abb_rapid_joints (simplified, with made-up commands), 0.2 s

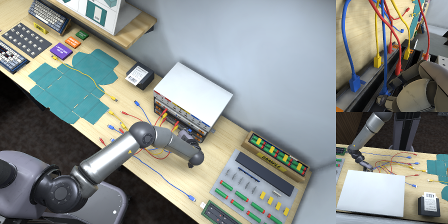R joints 95 22 -41 72 -64 81 -22, 527 -425 83, 74 -18 -65, 22 97 -1, 2, tips 14 30 104, 13 51 106, 6 38 53, -8 36 47. Torso joints 834. Base. Camera 81 -431 1130, 44 12 -89, 36 -93 5
MoveAbsJ [95.2,22.4,-40.6,71.7,-64.3,81.0,-22.3], v10, fine, tool0;
g_MoveTo 2.1;
Set_thumb [14.1,29.8,104.4];
Set_index [13.3,51.4,106.4];
Set_middle [5.7,37.7,53.0];
Set_ring [-8.3,36.0,47.0];
Set_torso [833.8];
Set_base [0.0,0.0,0.0];

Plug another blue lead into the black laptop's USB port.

MoveAbsJ [93.5,23.3,-40.3,67.0,-64.9,80.6,-19.9], v100, fine, tool0;
g_MoveTo 0.0;
Set_thumb [17.2,63.8,85.5];
Set_index [20.8,14.9,84.9];
Set_middle [5.7,37.7,53.1];
Set_base [0.1,-0.1,0.0];
